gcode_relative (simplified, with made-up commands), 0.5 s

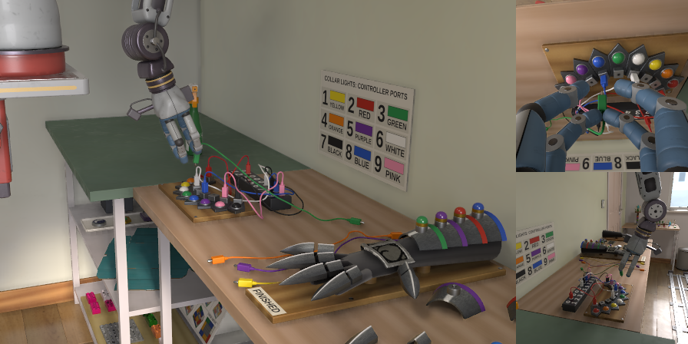R 488 145 127, 35 -2 -94, 5 100 0, 26, tips 18 -21 146, 18 21 146, -18 8 144, -18 -8 144. Base. Camera 81 -1144 451, 39 88 -26, 92 -40 1

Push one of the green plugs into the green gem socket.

G91 G1 X12.1 Y24.4 Z-47.0 A0.2 B-7.4 C1.8 S26.2
